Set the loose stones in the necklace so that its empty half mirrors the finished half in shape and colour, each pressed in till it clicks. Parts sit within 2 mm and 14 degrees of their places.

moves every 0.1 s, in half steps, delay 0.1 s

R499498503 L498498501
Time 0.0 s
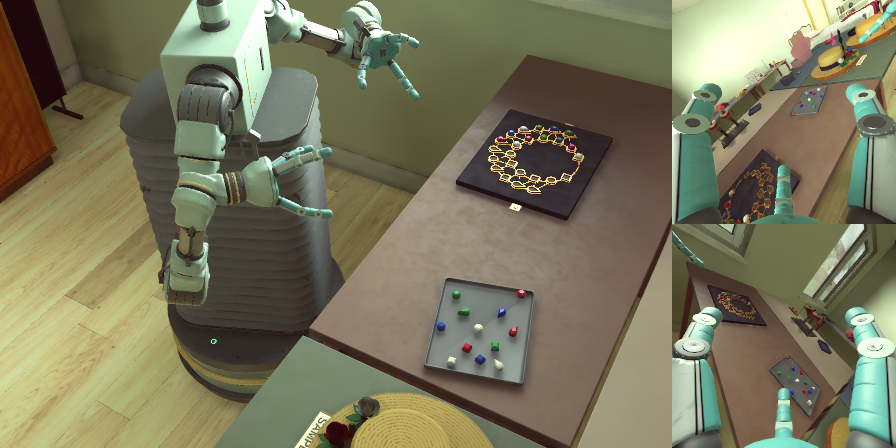C543 R482732537595507529529495405142t500418647i571541647m429541647e407794528 L525733622530507405405505470142t500582647i571459647m429459647e506778728

B502498497
B506493488
B512486476
R500500496 B517478463
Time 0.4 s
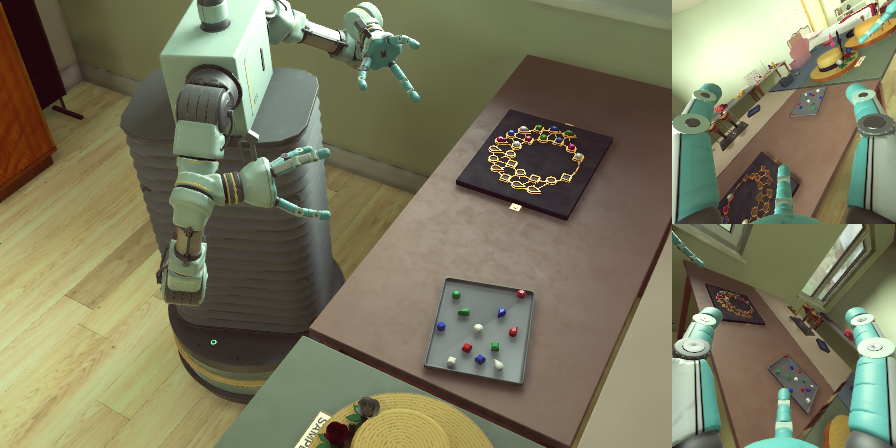C543 R481731535596507527527494404142t500418647i571541647m429541647e406794527 L526732619528507404404505472142t500582647i571459647m429459647e508778725

B523470452
L498498494 B527464442
B531459434
R496498498 B533455427
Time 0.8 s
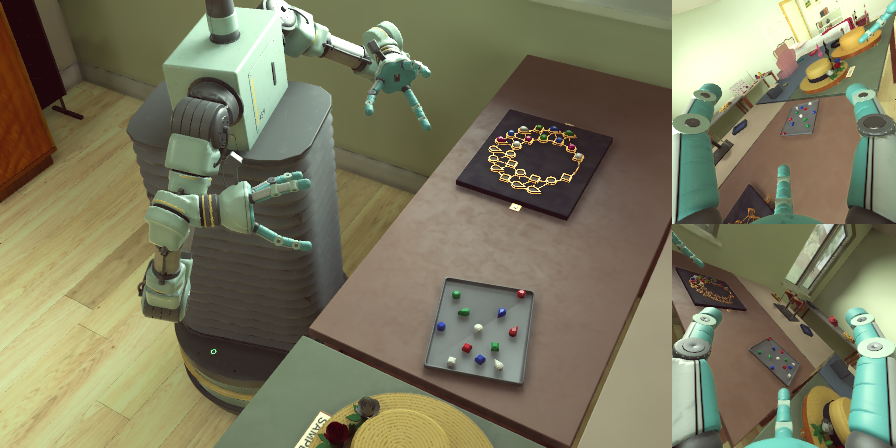C543 R474731516599507515515495401142t500418647i571541647m429541647e398794517 L529733594516507402401505484142t500582647i571459647m429459647e525778700

B535451422
B537449419
B537448418
B537449419
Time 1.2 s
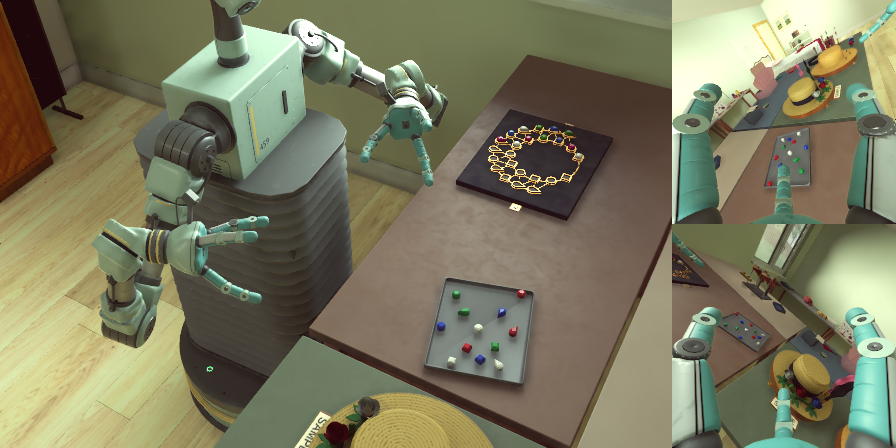C543 R452731481599507490491495401142t500418647i571541647m429541647e381794503 L524733543492507401400505509142t500582647i571459647m429459647e545777654

B535451422
B533455427
B530459433
B527465442
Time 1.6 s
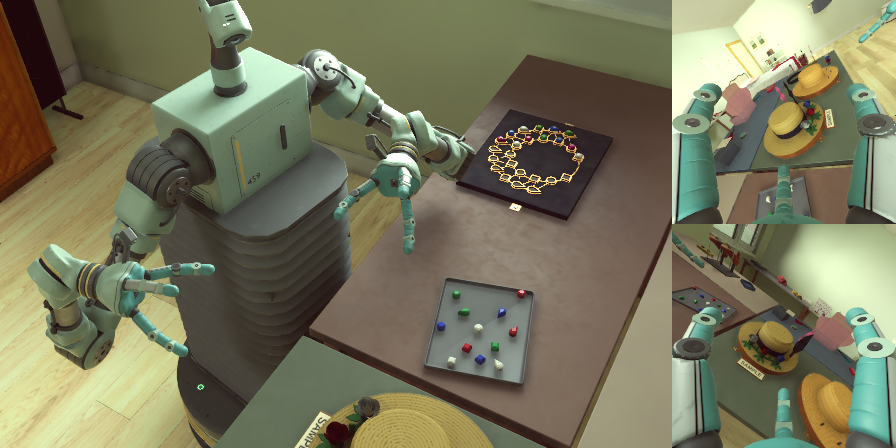C543 R426732455595507469469495405142t500418647i571541647m429541647e361794492 L509733500470507405405505530142t500582647i571459647m429459647e554777603

B523471452
B517478463
B512485475
B506492487
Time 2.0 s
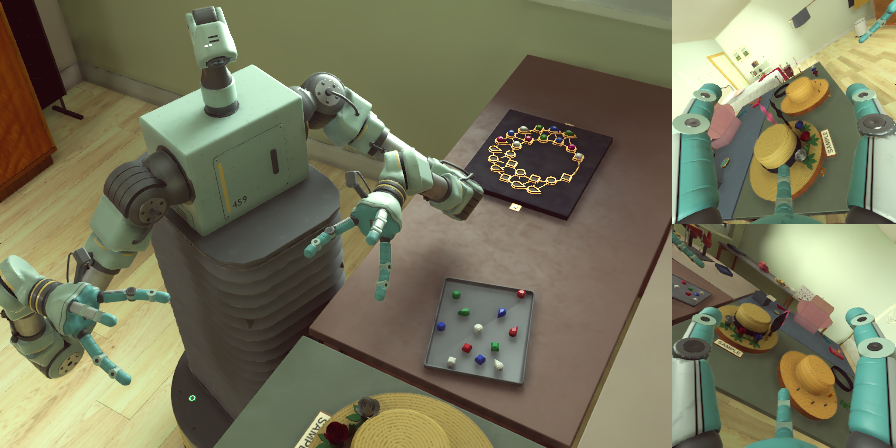C543 R408732443590507457457495410142t500418647i571541647m429541647e347794488 L497733476458507410410505542142t500582647i571459647m429459647e555777570

hold
hold
hold
hold
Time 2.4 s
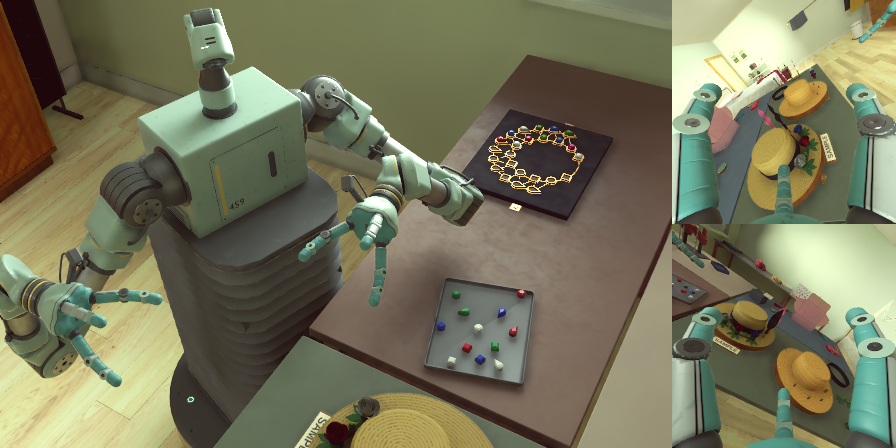C543 R406731443589507456456495410142t500418647i571541647m429541647e345794488 L495732475457507410410505544142t500582647i571459647m429459647e554777565

hold
hold
hold
hold
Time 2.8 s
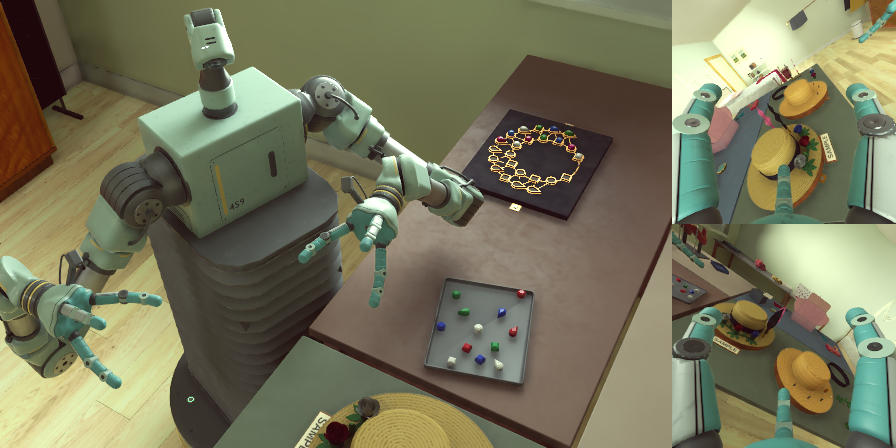C543 R406732442589507456456495410142t500418647i571541647m429541647e345794488 L495733474457507410410505544142t500582647i571459647m429459647e554777565

E503500
E520503
E548506
E583511
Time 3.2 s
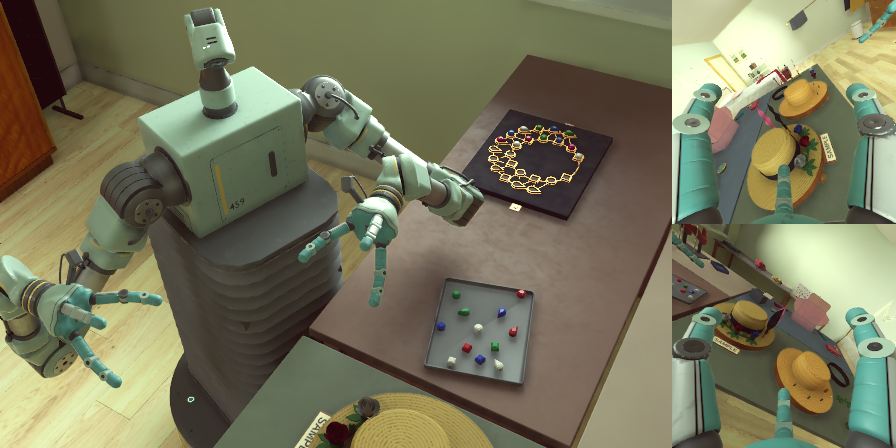C543 R406732442589507456456495410142t500418647i571541647m429541647e345794488 L495733475457507410410505544142t500582647i571459647m429459647e554777565

E614515
E638518
E651520
E653520
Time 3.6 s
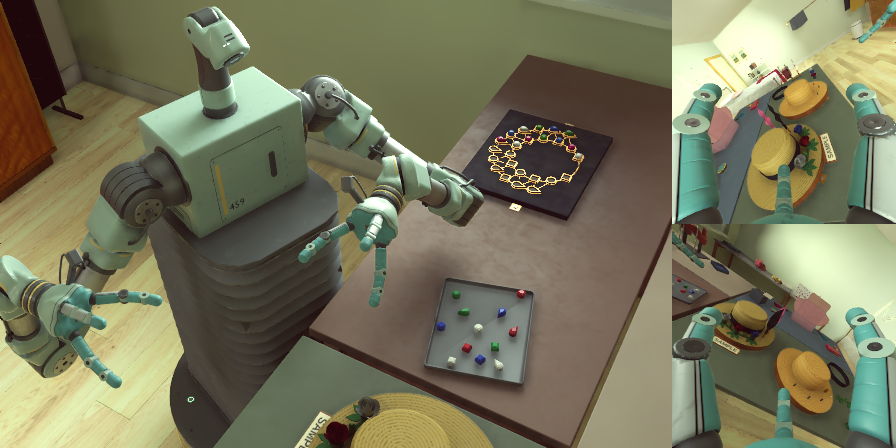C543 R406732442589507456456495410142t500418647i571541647m429541647e345794488 L495733475457507410410505544142t500582647i571459647m429459647e554777565

E641519
E619516
E586512
hold
